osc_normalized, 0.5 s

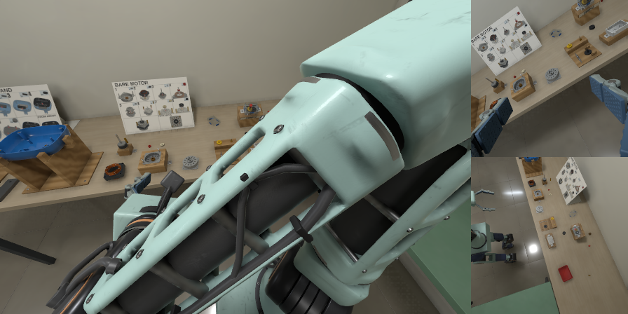R 260 237 330, 87 2 -50, -11 -97 -23, 119. Base. Camera 0 124 668, 69 -9 -72, -12 -99 0

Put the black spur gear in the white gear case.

[0.662, 0.103, -0.107, -0.056, 0.141, 0.015, 0.00, 0.000, 0.000, 0.000]
